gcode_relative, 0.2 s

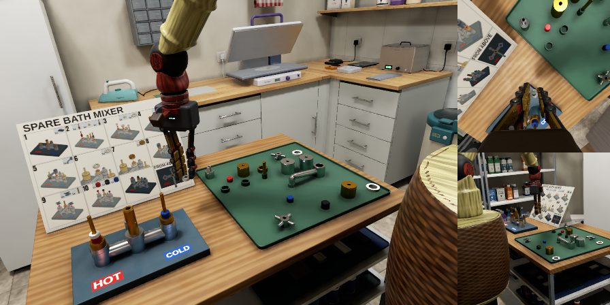R 612 293 134, 1 0 -100, -78 -63 -1, 17. Base. Camera -20 533 486, 78 -46 -42, -54 -84 -7

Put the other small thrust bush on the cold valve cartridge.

G91 G1 X-12.3 Y17.7 Z12.0 A0.3 B0.2 C8.5 S7.4
